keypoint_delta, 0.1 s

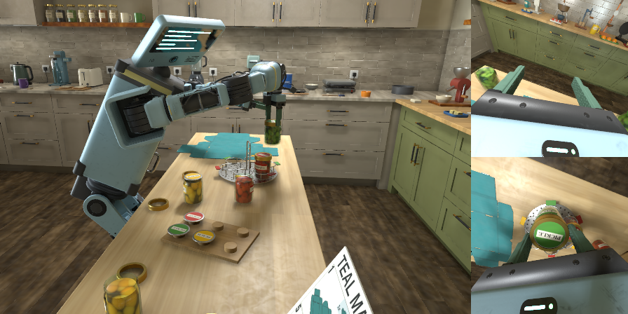R 167 318 1424, 0 100 0, 43 0 -90, 71. L 153 303 1693, 95 27 13, 13 0 -99, 94. Base. Camera 553, 0 32 95, 100 -1 0

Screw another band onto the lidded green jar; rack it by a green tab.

R494505497507500489495500512 L500500500499500500500500500 B500500500
